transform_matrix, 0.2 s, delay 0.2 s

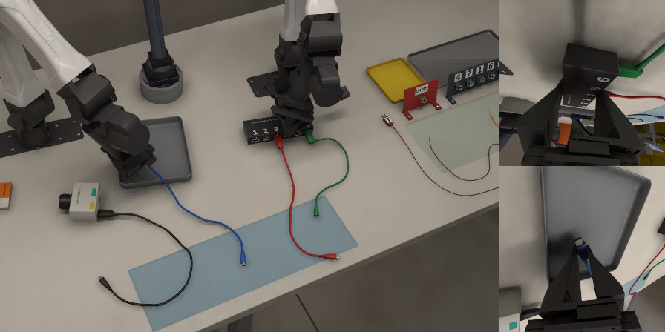R 197 -106 30, -1 44 -90, -20 88 43, 17. L 210 227 21, -6 -49 -87, 99 -12 0, 50. Camera 1041 -243 1063, -56 26 -78, 35 93 6
right matrix: -0.980 -0.199 -0.009 0.197 -0.183 0.880 0.439 -0.106 -0.080 0.432 -0.898 0.030; gripper: 0.017
left matrix: 0.104 0.993 -0.057 0.210 0.864 -0.119 -0.489 0.227 -0.493 0.001 -0.870 0.021; gripper: 0.050

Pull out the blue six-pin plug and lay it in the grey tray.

right matrix: -0.979 -0.204 -0.002 0.198 -0.183 0.874 0.450 -0.105 -0.090 0.441 -0.893 0.026; gripper: 0.007
left matrix: 0.103 0.993 -0.058 0.210 0.864 -0.118 -0.489 0.227 -0.493 0.000 -0.870 0.021; gripper: 0.040
